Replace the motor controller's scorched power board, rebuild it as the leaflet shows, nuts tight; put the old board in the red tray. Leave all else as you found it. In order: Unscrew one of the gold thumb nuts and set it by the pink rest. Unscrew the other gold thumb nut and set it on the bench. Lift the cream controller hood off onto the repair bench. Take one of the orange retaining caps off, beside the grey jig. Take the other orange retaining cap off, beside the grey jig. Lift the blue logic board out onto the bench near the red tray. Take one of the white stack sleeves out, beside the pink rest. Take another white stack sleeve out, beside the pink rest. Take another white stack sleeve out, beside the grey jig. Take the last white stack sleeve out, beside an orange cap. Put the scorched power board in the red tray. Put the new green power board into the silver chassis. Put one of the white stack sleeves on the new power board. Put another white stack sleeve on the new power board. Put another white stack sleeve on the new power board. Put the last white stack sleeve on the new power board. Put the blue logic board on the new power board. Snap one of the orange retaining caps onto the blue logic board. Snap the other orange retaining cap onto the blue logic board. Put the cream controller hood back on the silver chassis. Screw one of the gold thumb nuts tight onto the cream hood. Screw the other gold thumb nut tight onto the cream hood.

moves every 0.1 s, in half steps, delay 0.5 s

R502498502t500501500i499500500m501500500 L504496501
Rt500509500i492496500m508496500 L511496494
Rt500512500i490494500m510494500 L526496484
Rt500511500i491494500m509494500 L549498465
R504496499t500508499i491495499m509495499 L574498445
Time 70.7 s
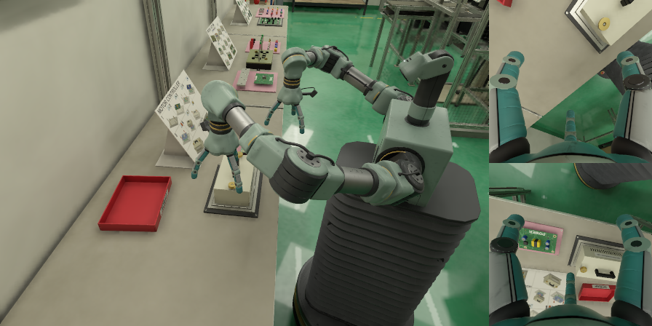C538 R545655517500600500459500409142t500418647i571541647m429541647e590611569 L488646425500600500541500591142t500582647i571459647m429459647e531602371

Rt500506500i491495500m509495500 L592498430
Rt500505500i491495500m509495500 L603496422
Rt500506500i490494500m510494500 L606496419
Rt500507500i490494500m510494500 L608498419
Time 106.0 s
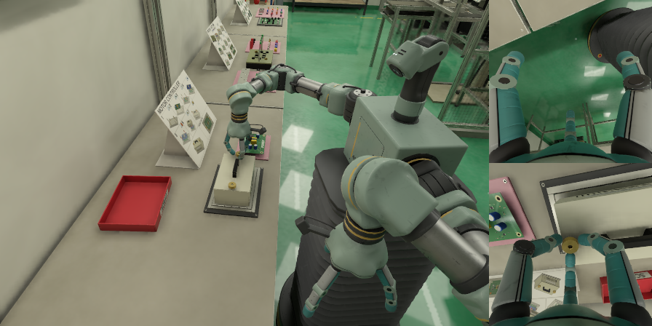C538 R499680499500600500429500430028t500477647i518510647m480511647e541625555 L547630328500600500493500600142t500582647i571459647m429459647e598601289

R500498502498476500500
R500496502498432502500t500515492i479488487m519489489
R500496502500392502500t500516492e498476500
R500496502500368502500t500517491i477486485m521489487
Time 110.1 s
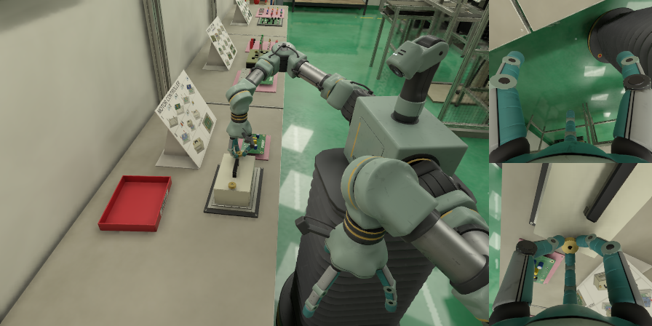C538 R498680499500600500401500517022t500480646i516509646m483509646e541604553 L547630328500600500493500600142t500582647i571459647m429459647e598601289

R502498502500640500500e498512500
R502498502500640500500
R502498502500640500500m500500501
R502498502500642500500
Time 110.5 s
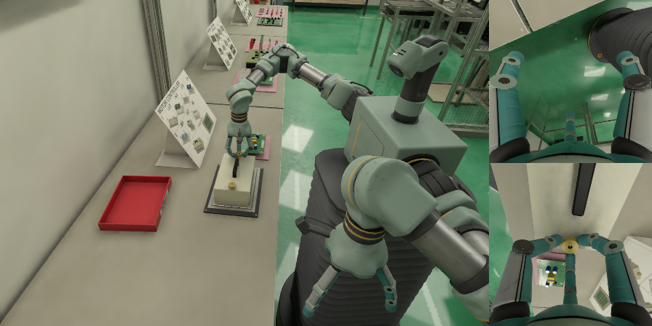C538 R498680499500600500417500555031t500476646i520511646m479511646e541606553 L547630328500600500493500600142t500582647i571459647m429459647e598601289

R502498502500642500500t500499500
R502498502500642500500
R502498500500640500500
R502498500500640500500
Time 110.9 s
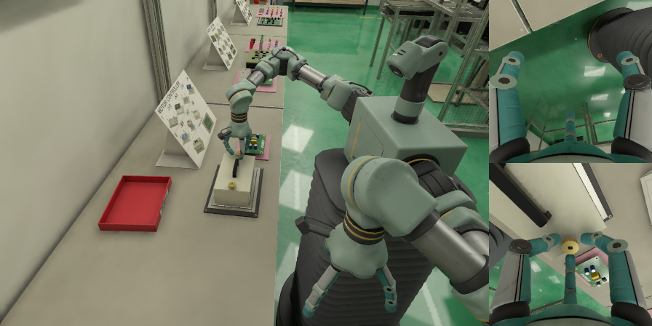C538 R498680499500600500483500598037t500474646i523513646m477513646e541608554 L547630328500600500493500600142t500582647i571459647m429459647e598601289

R502498500500640500500
R502498502500640500500e498514500
R502498502500640500500
R502498502500640500500
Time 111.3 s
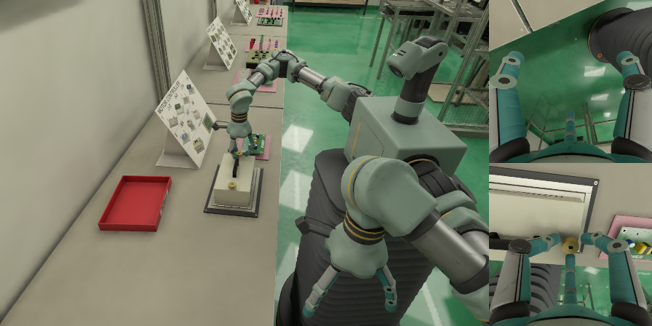C538 R498680499500600500561500580038t500473646i523513646m477513647e541611554 L547630328500600500493500600142t500582647i571459647m429459647e598601289

R502498500500640500500
R504498499500640500500
R502498500500640500500
R502498502500642500500
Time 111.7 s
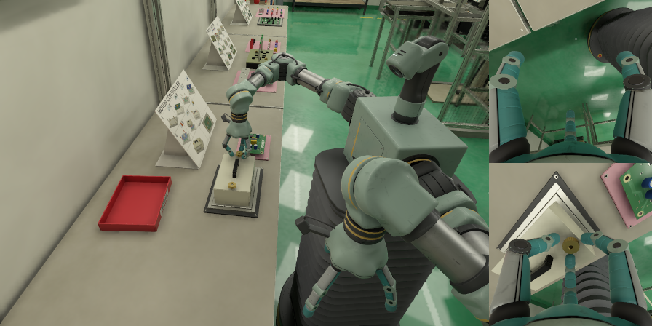C538 R498680499500600500599500510038t500473646i523513646m477513647e541615555 L547630328500600500493500600142t500582647i571459647m429459647e598601289

R502498502500642500500
R502498502500642500500e498516498
R502498502500640500500
R502498502500640500500
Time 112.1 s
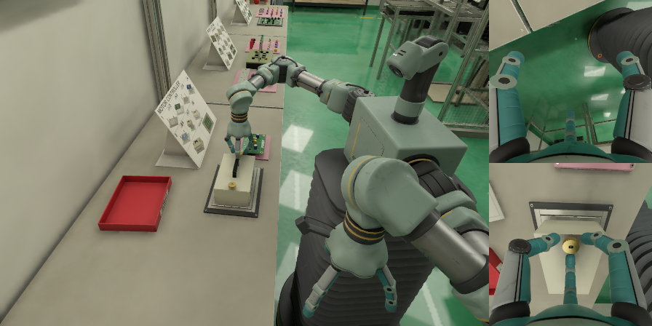C538 R498680499500600500576500435038t500473646i523513646m477513647e541617555 L547630328500600500493500600142t500582647i571459647m429459647e598601289

R502498502500632500500
R502498500498594500500
R502498500498552500500
hold
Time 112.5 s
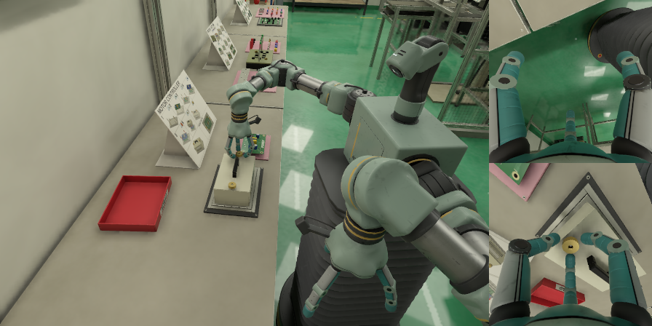C538 R498680499500600500503500400038t500473646i523513646m477513647e541621555 L547630328500600500493500600142t500582647i571459647m429459647e598601289

R502496502500504500500
hold
hold
Rt500507501i496498500m505498500
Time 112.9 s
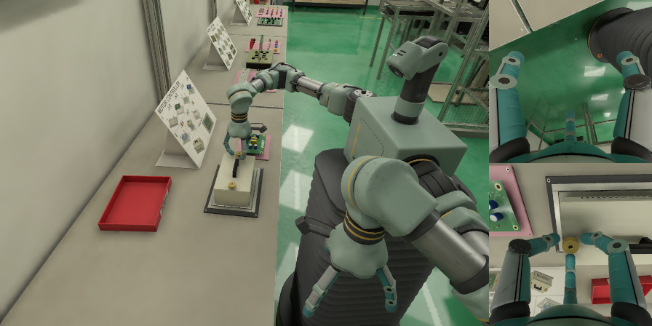C538 R499680499500600500434500425038t500473646i523513646m477513647e541624555 L547630328500600500493500600142t500582647i571459647m429459647e598601289

Rt500510501
Rt500505500i496498500m505497500
Rt500504500i496498500m505497500
Rt500501499i496498500
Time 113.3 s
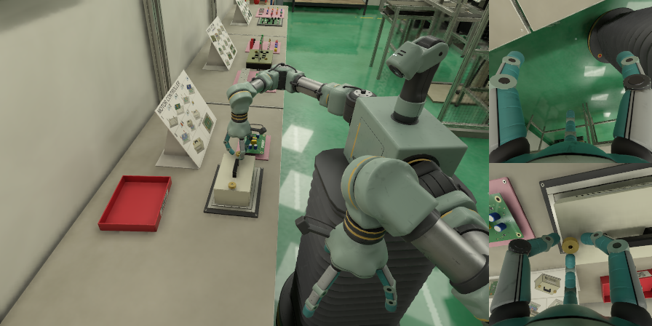C538 R499680499500600500428500430038t500473646i523513646m477513647e541625555 L547630328500600500493500600142t500582647i571459647m429459647e598601289

Ri498499500m501499499
Rt500509496i491495496m510494495
Rt500516493i484490491m518490490
R502498500500476500500t500518491i481489488m521488487
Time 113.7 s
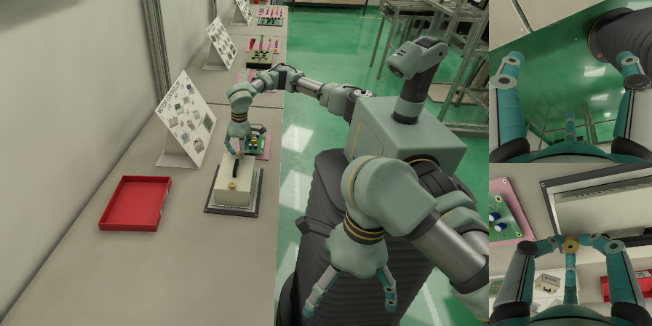C538 R499680499500600500429500430027t500480647i519511647m482511647e541625555 L547630328500600500493500600142t500582647i571459647m429459647e598601289

R502498500500432500500m520488488
R502498500500390500500t500516492m519488488
R502496500500368502500m520489488
R502496500500360502500i483488490
R502496500500360502500t500518491i481487488m523488486
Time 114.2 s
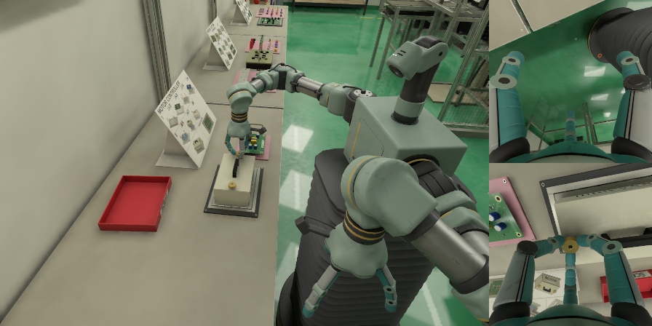C538 R498680499500600500429500430022t500481646i517510646m484509646e541625555 L547630328500600500493500600142t500582647i571459647m429459647e598601289

R502496500500358500500t500520489i478485485m526487483e497470496
R502496500500358500500t500522488i476484483m528486481
R502496500500358500500
R502496500500360500500
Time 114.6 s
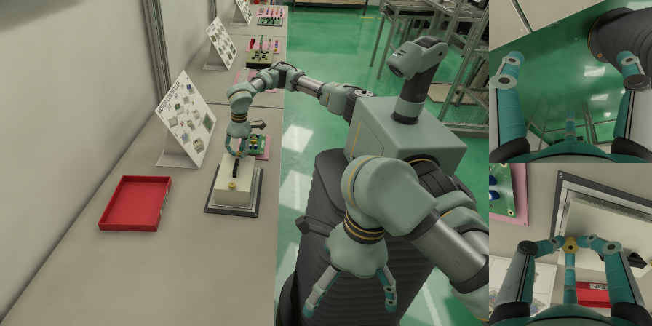C538 R499680499500600500471500404020t500482646i515510645m484508646e541623555 L547630328500600500493500600142t500582647i571459647m429459647e598601289

R502496500500360500500i476484483
R502498500500360500500
R502496500500358502500
R502498502500358502500
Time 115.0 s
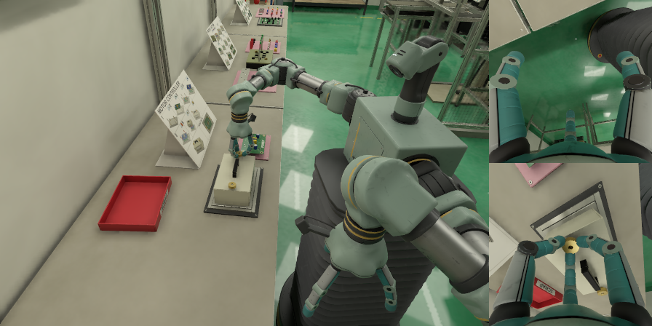C538 R498680499500600500551500414020t500482646i516510645m484508646e541618555 L547630328500600500493500600142t500582647i571459647m429459647e598601289

R502496502500358502500
R502498502500358500500
R502498502500360500500
R502498502500360500500e497474492
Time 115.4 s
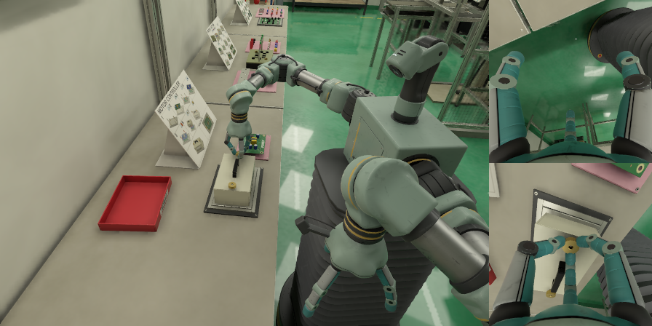C538 R498680499500600500597500478020t500483646i516510645m485509646e541615555 L547630328500600500493500600142t500582647i571459647m429459647e598601289

R502496502500360500500
R502498502500358500500
R500498502500358500500
R500498502500358502500
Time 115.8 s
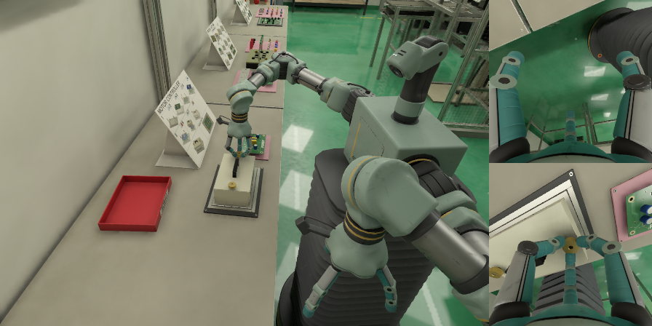C538 R499680499500600500582500557020t500483646i516510645m484509646e541613555 L547630328500600500493500600142t500582647i571459647m429459647e598601289

R500498502500358502500
R502498500500358502500
R502498500500360500500
R502498500500360500500
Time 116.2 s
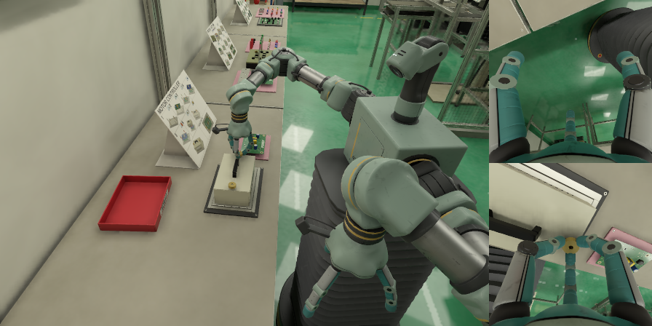C538 R499680499500600500515500599020t500483646i516510645m484509646e541609554 L547630328500600500493500600142t500582647i571459647m429459647e598601289

R500496502500384500500
R500492500500426500500
R502490500
R502492500
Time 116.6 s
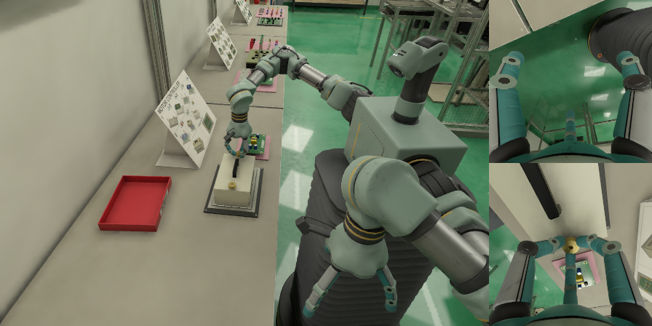C538 R499680499500600500437500578020t500482646i516510645m485509646e541606553 L547630328500600500493500600142t500582647i571459647m429459647e598601289

hold
Rt500517492i483487489m521488487
Rt500515492i484488490m520489488
hold
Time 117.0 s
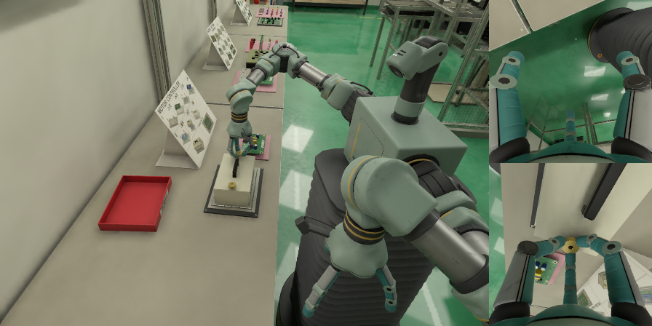C538 R499680499500600500402500520020t500482646i516509645m485509646e541604553 L547630328500600500493500600142t500582647i571459647m429459647e598601289

R502494502t500516492
R502484502
R501472504
R498456514500508500500
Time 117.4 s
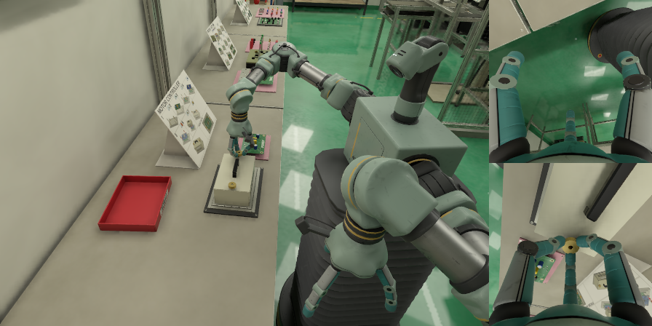C538 R499680499500600500401500516020t500482646i516509645m485509646e541604553 L547630328500600500493500600142t500582647i571459647m429459647e598601289

R495448531500518500500
R491466554500532500500
R486494573500540500500
R484520588500546500500
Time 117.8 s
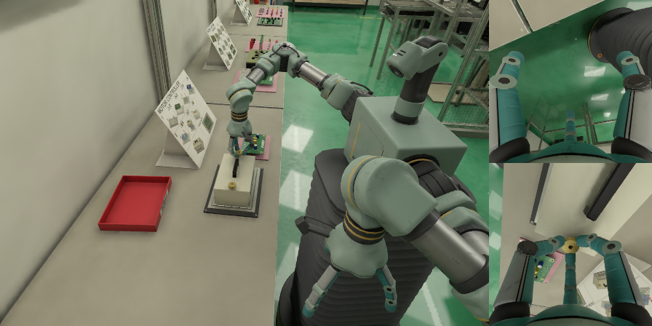C538 R498679499500600500401500516020t500482646i516509645m485509646e541603553 L547630328500600500493500600142t500582647i571459647m429459647e598601289

R483530592500548500500m519488488
R483534592500548500500e524520522
R481534590500548500500e522524521
R481534590500548502500e519520517
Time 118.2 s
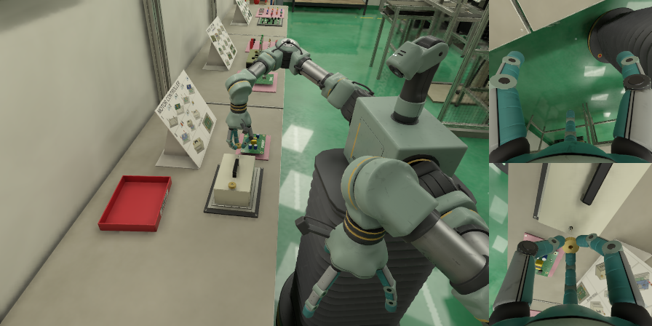C538 R497672503500600500403500525020t500482646i517509645m485509646e545601555 L547630328500600500493500600142t500582647i571459647m429459647e598601289

R482534588502548502500e517524515
R483534590502546500500
R482532588502546500500
R483532590500548500500
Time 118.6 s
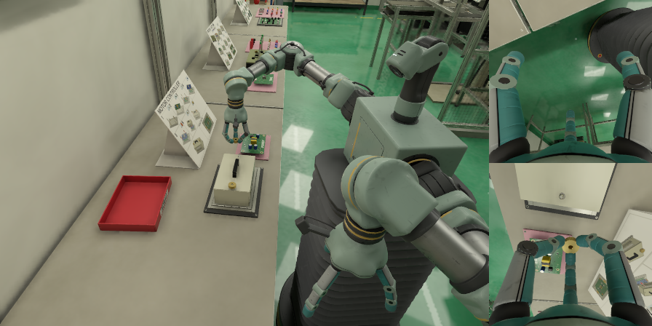C538 R494676518500600499413501550020t500482646i516509645m485509646e550605560 L547630328500600500493500600142t500582647i571459647m429459647e598601289

R483534590500548502500t500517491i482488489m520487487
R483534590500548502500t500516492i483489490m519488488
R482534588500546502500
R482536586502548500500
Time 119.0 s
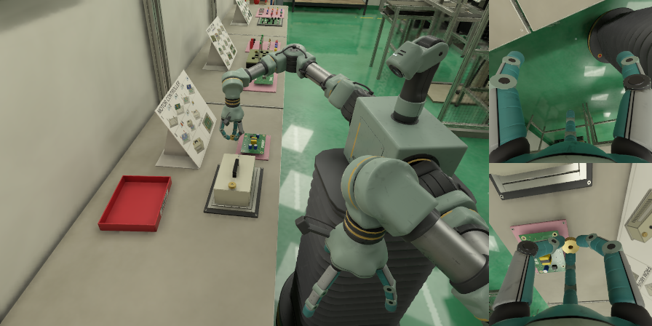C538 R491683533500600500431500572020t500482646i516509645m485509646e553609563 L547630328500600500493500600142t500582647i571459647m429459647e598601289

R483540582502546500500
R487550567502544500500
R492558548500538502500t500519491i480488488m522487486
R496552527500526502500t500517491i482488489m520487487
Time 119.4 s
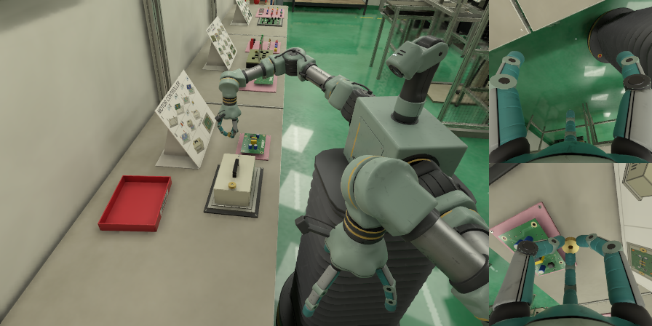C538 R487689548500600500453500588020t500482646i516509645m484509646e554613564 L547630328500600500493500600142t500582647i571459647m429459647e598601289

R500538512t500520490i479487487m523486485
R500518502t500516492i484489490m519488488
hold
R502498498
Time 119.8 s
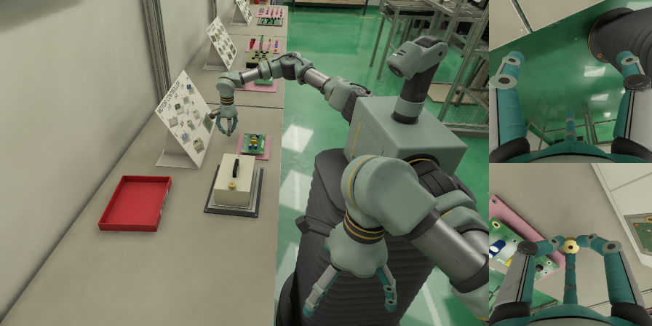C538 R484696562501600500479500598020t500482646i516509645m484509646e552617563 L547630328500600500493500600142t500582647i571459647m429459647e598601289

hold
hold
R502498500t500512494i487491493m515491492
Rt500504498i496497498m505497498
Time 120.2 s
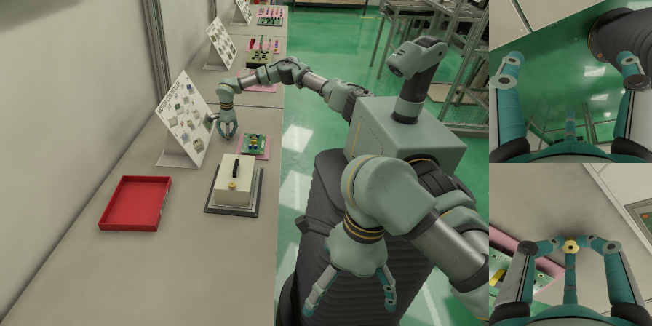C538 R484704566500600500490500600020t500482646i516509645m484508646e550621562 L547630328500600500493500600142t500582647i571459647m429459647e598601289

Rt500499500i501500500m499500500
Rt500498500i502501500m498501500
Rt500497500i502501500m498501500
Rt500496500i503502500m497502500
Rt500494500i505503500m495503500
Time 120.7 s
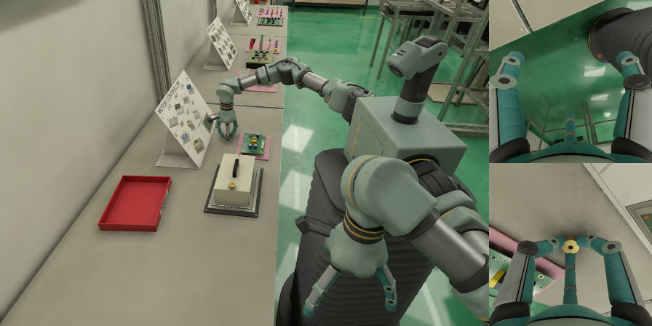C538 R483704566500600500490500600020t500482646i516509645m484509646e550621562 L547630328500600500493500600142t500582647i571459647m429459647e598601289

hold
Ri503501501m497502500
hold
Rm499501500
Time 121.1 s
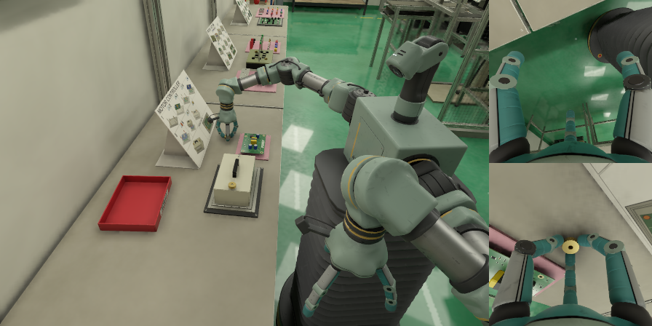C538 R483704566500600500490500600027t500478646i519511646m482510646e550621562 L547630328500600500493500600142t500582647i571459647m429459647e598601289

R502496500
R502494500
R502486500
R502472500500502500500
R502448500500506500500
R503426495500512500500
R506408475500520500500
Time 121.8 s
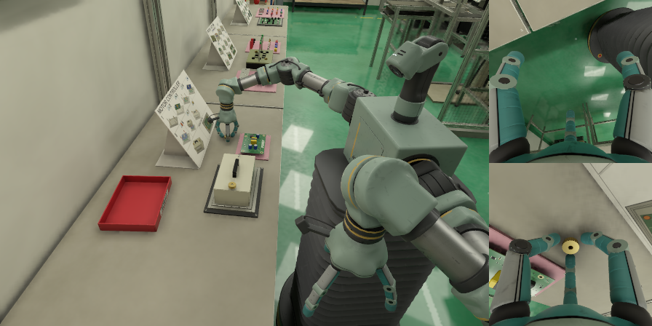C538 R483704566500600500490500600038t500473646i524513647m477513646e550621562 L547630328500600500493500600142t500582647i571459647m429459647e598601289

R508406448500526500500
R510422413500530500500
R512444391500532500500e493468493
R514462376500532500500
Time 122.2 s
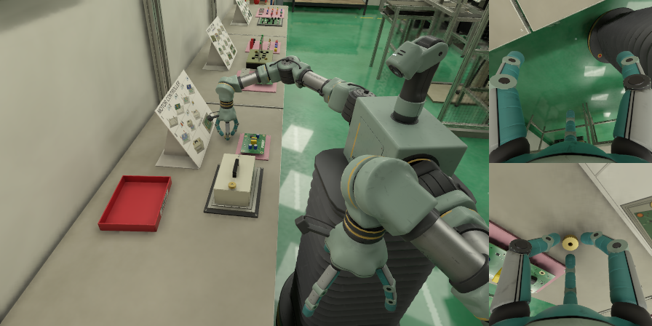C538 R483701566500600500491500600038t500473646i524513647m476513646e551620562 L547630328500600500493500600142t500582647i571459647m429459647e598601289

R513468372500532500500
R513470372500532500500
R513468372500534500500
R515468370498534498500
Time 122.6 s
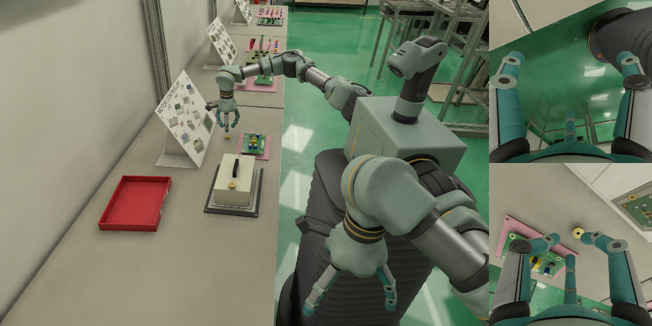C538 R484686559500600500504500600038t500473646i524513647m476513646e554613564 L547630328500600500493500600142t500582647i571459647m429459647e598601289

R515468372498534498500
R515468372498532500500
R513468372500532500500
R513468372500532500500e444476444
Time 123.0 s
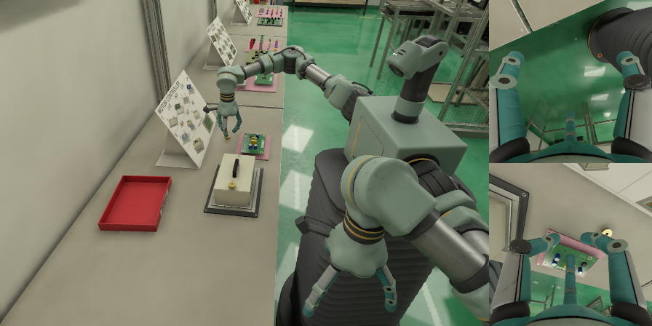C538 R486680538499600501523500597038t500473646i524513647m476513646e552609562 L547630328500600500493500600142t500582647i571459647m429459647e598601289

R513470372500534500500e441476437
R515470372498534500500e442476433
R515468372498534500500e441482429
R515468372498532500500e440484421
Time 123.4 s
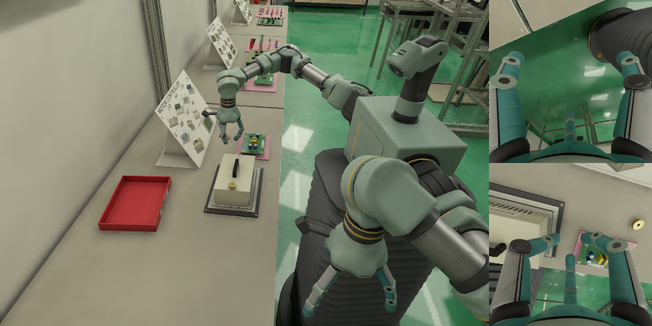C538 R488675516500600500541500591038t500473646i524513647m476513646e545607557 L547630328500600500493500600142t500582647i571459647m429459647e598601289

R513468372498532500500e441484415
R513470374498532500500
R514474376498534498500
R513494384500532498500
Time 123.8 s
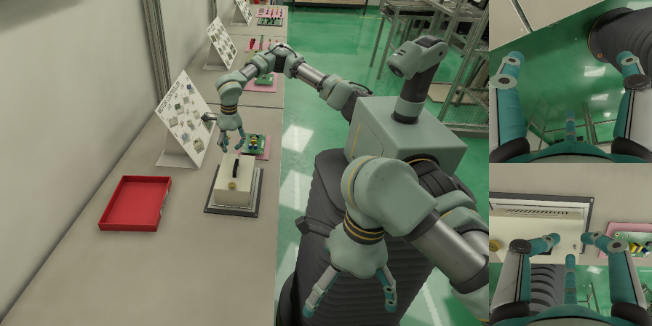C538 R490671494500600501558500581038t500473646i524513647m476513646e536603547 L547630328500600500493500600142t500582647i571459647m429459647e598601289

R511516399500530500500
R509536434500524500500
R505542469498520500500
R503530493
